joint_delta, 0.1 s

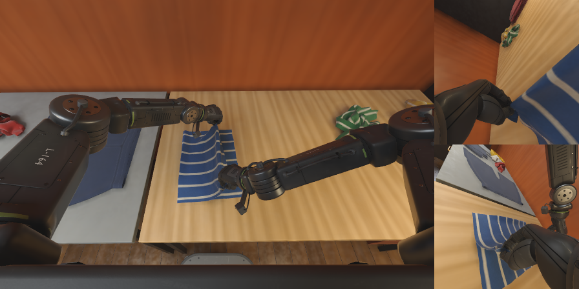R joints 81 37 -123 129 18 -51 76, 359 -34 881, 0 0 -100, 69 73 1, 0, tips 14 40 102, 18 50 106, 6 45 104, -11 42 102, -23 43 92. L joints 79 16 -116 62 97 -10 -30, 649 9 871, 38 0 -93, -35 93 -14, 0, tips 15 -39 102, 19 -49 106, 7 -43 104, -11 -40 102, -23 -42 92. Torso joints 783. Base. Head 0 54. Camera 127 -1 1443, 58 0 -82, 0 -100 0

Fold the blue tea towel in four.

R468524490478457520507500t505531476i499474487m499490495r500501500l500500500 L470464496447530524467500t505466475i496526486m498509495r500500500 B500500500 E500500
